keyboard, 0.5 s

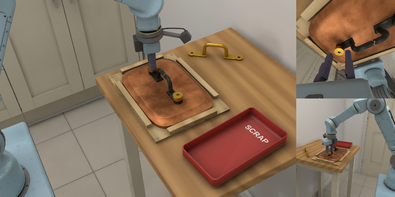R -42 641 849, 1 100 -1, 16 -1 -99, 33. Camera 709, -6 67 74, 100 8 0

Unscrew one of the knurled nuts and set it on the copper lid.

> f9 w1
